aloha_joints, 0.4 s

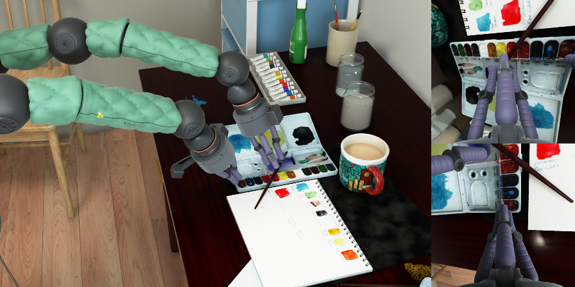R joints -20 70 0 56 -14 33 -20, 754 137 26, 38 32 -87, 71 -70 6, 2. L joints 1 72 -4 37 -15 51 -49, 841 185 46, 40 -11 -91, -72 -64 -24, 25. Torso joints 77. Camera 806 -894 895, -7 80 -60, 100 8 -2
[0.022, 1.253, -0.069, 0.648, -0.262, 0.894, -0.863, 0.25, -0.348, 1.215, 0.007, 0.977, -0.241, 0.579, -0.349, 0.02, 0.077]

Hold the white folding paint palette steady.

[0.027, 1.309, -0.087, 0.588, -0.256, 0.915, -0.876, 0.25, -0.345, 1.221, 0.010, 0.977, -0.240, 0.573, -0.352, 0.00, 0.077]
